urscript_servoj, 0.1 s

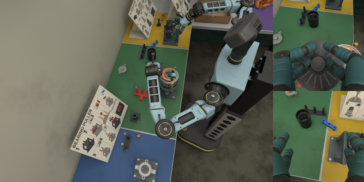R joints 108 91 -103 126 -96 53 -78, 492 -299 235, 60 28 -75, 42 -91 1, 108, tips 19 -62 131, 19 62 131, -19 62 131, -19 -62 131. L joints 80 62 -67 120 -81 61 -99, 468 90 276, 29 -63 -72, -91 -41 -1, 10, tips 19 16 128, 19 -10 125, -19 -23 130, -19 21 131. Torso joints 709. Base. Camera 146 680 1198, 32 -36 -88, -87 -48 -12
servoj([1.8904, 1.5961, -1.7984, 2.2039, -1.6708, 0.9331, -1.3576]) # right
rq_move(9) # right
set_thumb([0.019, -0.062, 0.131]) # right
set_index([0.019, 0.062, 0.131]) # right
set_middle([-0.019, 0.062, 0.131]) # right
set_ring([-0.019, -0.062, 0.131]) # right
servoj([1.3908, 1.0743, -1.1682, 2.0977, -1.4166, 1.0629, -1.7287]) # left
rq_move(233) # left
set_thumb([0.019, 0.016, 0.128]) # left
set_index([0.019, -0.010, 0.125]) # left
set_middle([-0.019, -0.023, 0.130]) # left
set_ring([-0.019, 0.021, 0.131]) # left
set_torso([0.709])
set_base([0.000, 0.000, 0.0000])

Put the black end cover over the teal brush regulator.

servoj([1.8926, 1.5956, -1.7961, 2.2035, -1.6686, 0.9366, -1.3577]) # right
rq_move(8) # right
set_ring([-0.019, -0.062, 0.132]) # right
servoj([1.3947, 1.0395, -1.1384, 2.1649, -1.2651, 1.1182, -1.8785]) # left
rq_move(255) # left
set_thumb([0.019, 0.005, 0.123]) # left
set_index([0.019, 0.003, 0.118]) # left
set_middle([-0.019, 0.007, 0.116]) # left
set_ring([-0.019, -0.009, 0.116]) # left
set_torso([0.707])
set_base([0.000, 0.000, 0.0001])
